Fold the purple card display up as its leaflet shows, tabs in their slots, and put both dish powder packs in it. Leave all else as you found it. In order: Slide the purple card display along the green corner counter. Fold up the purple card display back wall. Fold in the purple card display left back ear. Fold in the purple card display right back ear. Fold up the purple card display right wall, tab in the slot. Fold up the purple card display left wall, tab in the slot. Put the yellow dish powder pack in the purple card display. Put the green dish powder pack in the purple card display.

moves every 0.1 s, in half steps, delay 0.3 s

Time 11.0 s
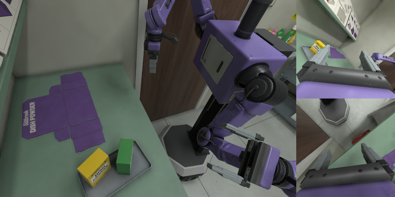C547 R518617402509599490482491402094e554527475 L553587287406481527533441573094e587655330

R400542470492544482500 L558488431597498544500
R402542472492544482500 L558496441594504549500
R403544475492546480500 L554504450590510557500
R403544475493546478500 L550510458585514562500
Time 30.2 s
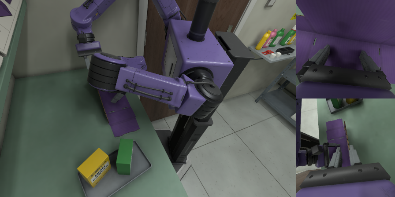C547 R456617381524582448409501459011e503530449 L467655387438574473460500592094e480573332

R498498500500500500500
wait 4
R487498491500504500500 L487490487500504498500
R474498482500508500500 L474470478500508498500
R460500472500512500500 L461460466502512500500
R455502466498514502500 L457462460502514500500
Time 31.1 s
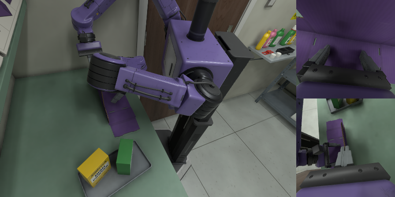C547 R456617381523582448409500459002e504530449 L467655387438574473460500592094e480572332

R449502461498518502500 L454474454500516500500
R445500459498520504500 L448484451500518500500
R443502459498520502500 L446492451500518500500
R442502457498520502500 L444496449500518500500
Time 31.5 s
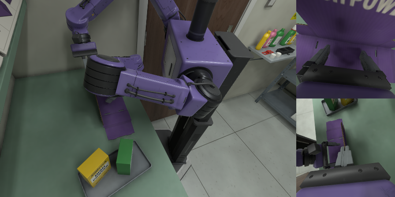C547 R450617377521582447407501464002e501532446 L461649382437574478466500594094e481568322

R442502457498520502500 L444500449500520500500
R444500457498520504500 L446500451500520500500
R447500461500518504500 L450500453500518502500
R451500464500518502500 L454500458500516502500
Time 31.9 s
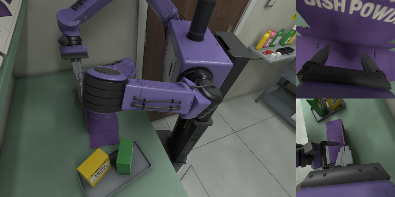C547 R440617370515582445403501476002e497536440 L452647373435574485477500597094e485567307

R457500468500516502500 L459500462500514500500
R464502473500512502500 L465500469500512500500
R475508484500508504500 L480500480
R489516493
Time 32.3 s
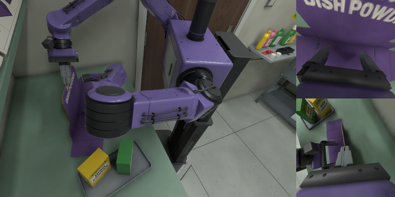C547 R431616363508582444401501487002e493541434 L443647365433574492488500599094e489569295

hold
hold
hold
hold
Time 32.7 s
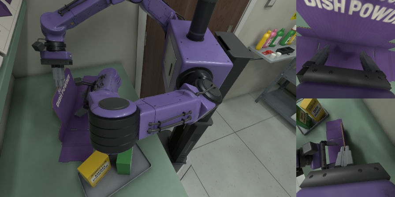C547 R426617359505582443400501492002e492545431 L438647360433574496494500600094e492570289

L496502500
hold
L494500499
L494500501
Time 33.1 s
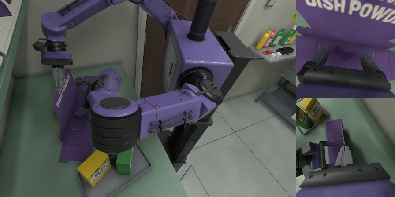C547 R426617359504582443400500492002e492545431 L438647360433574496494500600094e492570289

L494500501
hold
hold
R502516502 L499496470
R506516503 L499488438500500498500
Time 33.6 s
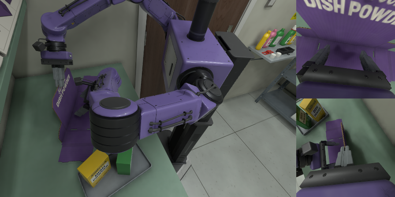C547 R426617359504582443400500492002e492545431 L438647361433574496494500600094e492570289

L503482402
L504476384500498496500
L503476374
L503474372500498496500
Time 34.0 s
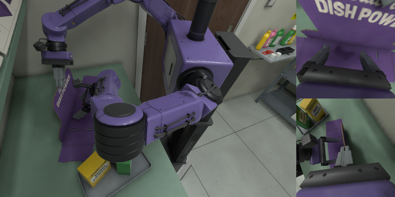C547 R426617359504582443400499493002e492544431 L438646354433574496494500600094e495570285

L501476372500498496500
L495476375
L463480394
L425488419
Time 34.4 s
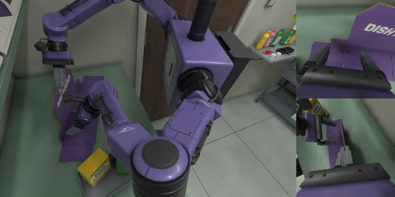C547 R427617359504582443400499492002e492544431 L439641331435576496493500600094e513571268

L394500445498498498500
L389516462
L426544479
L478566496
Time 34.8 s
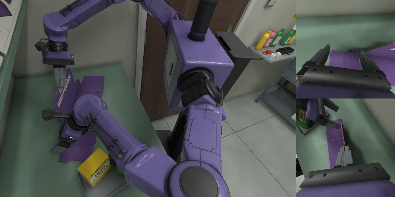C547 R427617359503582443400499493002e492544431 L432637313436576496493500600094e527576260

L535558509500500502500
L572532522
L587512536499500506500
L584510552499500508500
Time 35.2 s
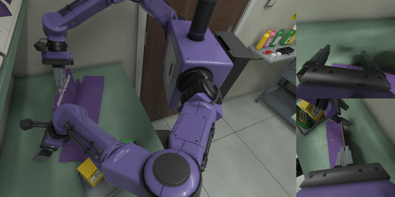C547 R427617359504582443400499493002e492544431 L422645310436577495492500600094e519575264

L562510572499500512500
L535512585499500514500
L503512583499500516500
L478512568499500516500
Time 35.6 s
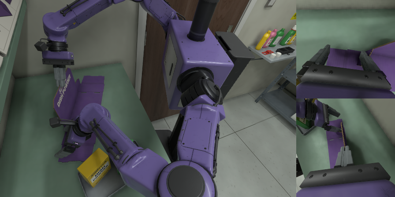C547 R427617359504582443400499492002e492544431 L436648316433574495492500600094e525578261

L464508547499500514500
L463506529499502510500
L475504512
hold
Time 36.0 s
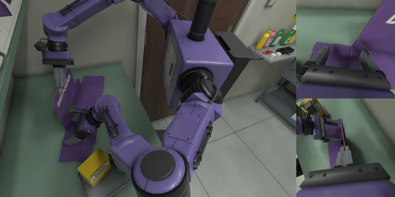C547 R427617359504582443400499493002e492544431 L437649330426567493491500600094e515577266

hold
hold
L500498502
L504494502500500498500
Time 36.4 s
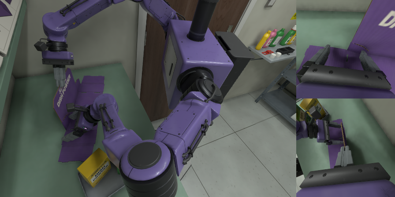C547 R427617359504582443400499493002e492544431 L433650332424564494492500600094e509577269

L512480501501500494500
L522464500501500492500
L537440509501500486500
L542428524501498484500
L527444563501500486500
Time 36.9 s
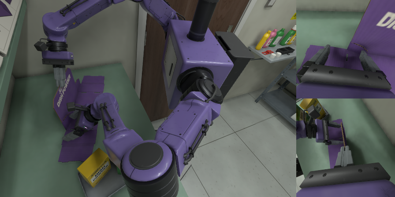C547 R427617359504582443400499493002e492544431 L435649332424565494492500600094e510576269

L503472599501500490500
L487496625499500492500
L480504633
L482504633500500496500
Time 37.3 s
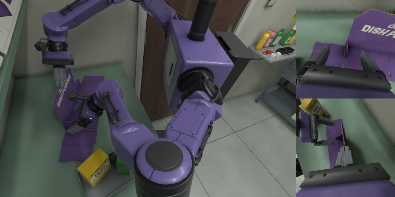C547 R427617359504582443400499493002e492544431 L441637336430571494492499600094e513570268

L482502633
L482502633502500496500
L480504633
L480504633500502496500
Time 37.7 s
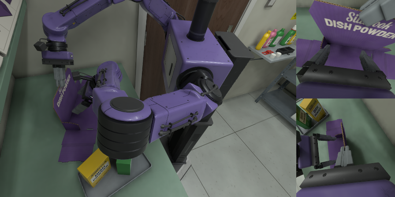C547 R427617359504582443400499493002e492544431 L439637359432573494491501600094e495564287

L480502631500502496500
L480502631
L475502626502500496500
L452502610
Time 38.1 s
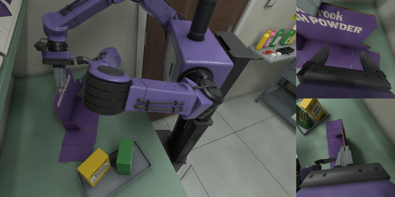C547 R427617359504582443400499493002e492544431 L436637383434575494491500600094e485565309

L424500586
L395500553
L381508528
L403536509
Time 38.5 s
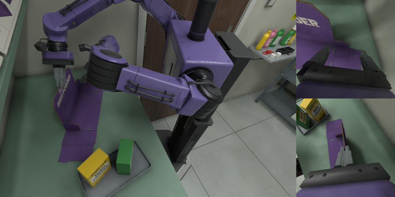C547 R427617359504582443400499493002e492544431 L432637405436577494491500600094e481569331

L444564501
L506562497
L555540493
L584518481500502504500
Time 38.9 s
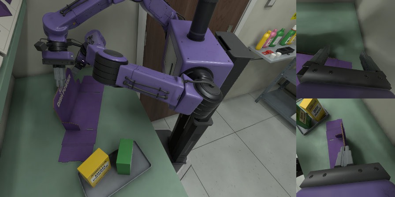C547 R427617359504582443400499493002e492544431 L414639413437577494491500600094e481577342

L591512468499500506500
L579512447499500510500
L560510429499498514500
L527512418499498516500
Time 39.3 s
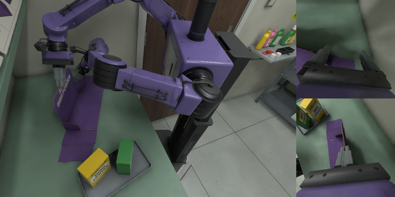C547 R427617359504582443400499493002e492544431 L421647413435576495492500600094e480579340

L497514421498498518500
L473512437497500516500
L467510459497500512500
L474504478
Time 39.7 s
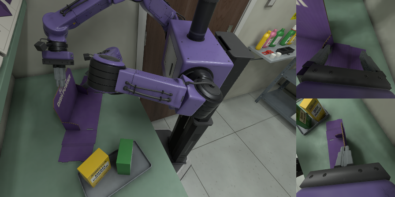C547 R427617359504582443400499493002e492544431 L433648402429570495492499600094e480573330

L487498491
L502488498500500496500
L518474504501500492500
L533448511501500488500
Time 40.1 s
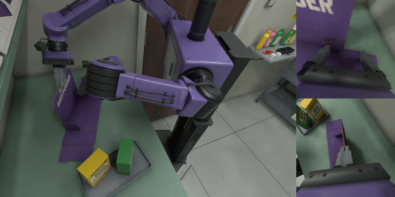C547 R427617359504582443400499493002e492544431 L429650393424564494492500600094e480573324

L544428524501500484470
L535436557502500482500
L516458594500500482460
L497484622499500486469
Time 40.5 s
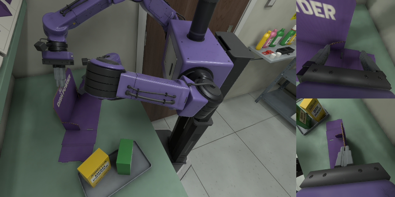C547 R427617359504582443400499493002e492544431 L432645393426567494492500600094e481570323

L491502630501500488460
L489528624503500492477
L490550610504500496488
R500516500 L490558585
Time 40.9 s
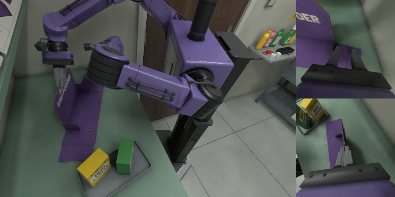C547 R427617359504582443400499493002e492544431 L436636407433574494491500600033e482567332

L493548560504502500500
L493530532
hold
hold
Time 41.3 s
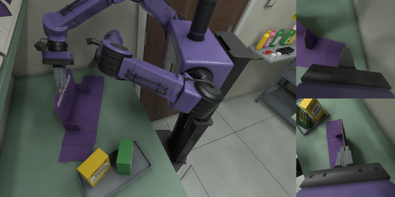C547 R427617359504582443400499493002e492544431 L434643427436577495491499600000e484576351

hold
L498502500
hold
hold
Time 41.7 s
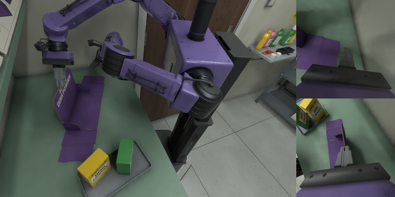C547 R427617359504582443400499493002e492544431 L434646431436577496492498600000e484579355

L498518496
L499534492
L499546490
L499544492
L499538494500502500500
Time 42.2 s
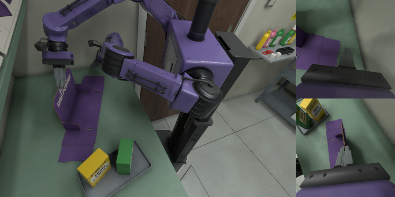C547 R427617359504582443400499493002e492544431 L434648431436577496492498600000e484580355

L499530494
L499518486
L500510478
L500504476
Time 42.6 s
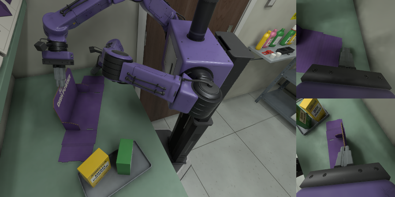C547 R427617359504582443400499493002e492544431 L434655430436576496492498600000e484584354

L498496482
L495478486496498498500
L493454485494498499500
L494442475
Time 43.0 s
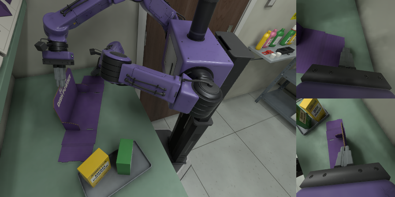C547 R427617359503582443400499493002e492544431 L435656428435576498493497600000e483584352

L495442465496498500500
L496452451
L497464440
L498480432
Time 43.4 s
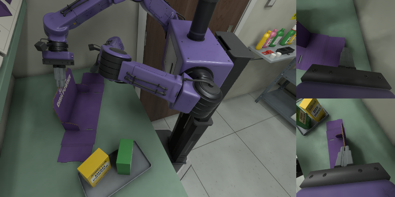C547 R427617359503582443400499493002e492544431 L435648426436576497493499600000e483579350

L498494428
L498502436
L498502456
L495496506
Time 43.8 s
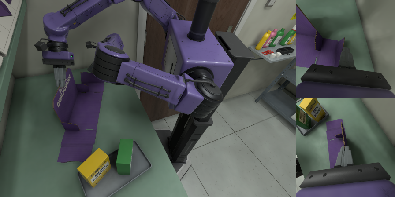C547 R427617359503582443400499493002e492544431 L436641416436576496493499600000e481572341

L491494557
L487498599
L488514611
L492544592498500500500
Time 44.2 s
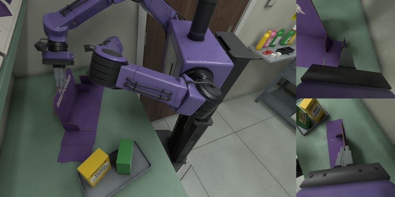C547 R427617359503582443400499493002e492544431 L436641411436576496492499600000e481571334

L497572558496500500500
L498578522488500499500
L498568502482502498500
L499542494484502499500
